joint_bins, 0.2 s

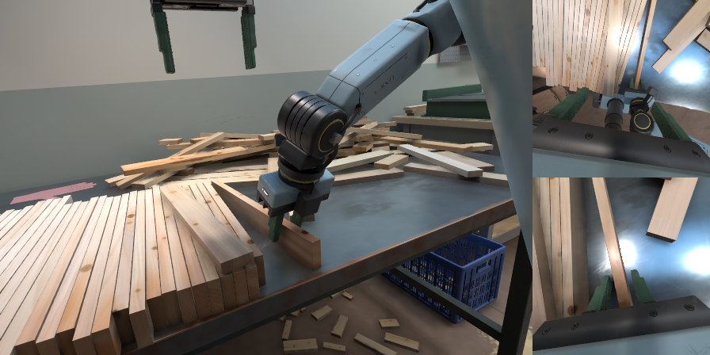R joints 92 16 -120 105 -124 62 -81, 451 -36 35, 42 3 -91, 9 -100 0, 35. L joints 103 15 -82 76 -80 104 -116, 484 46 318, 0 0 -100, 0 -100 0, 110. Torso joints 274. Camera 43 170 271, 88 -39 -29, -43 -90 -9

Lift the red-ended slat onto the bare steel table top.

124 120 131 88 146 113 95 82 128 128 128 128 128 128 128 255 128
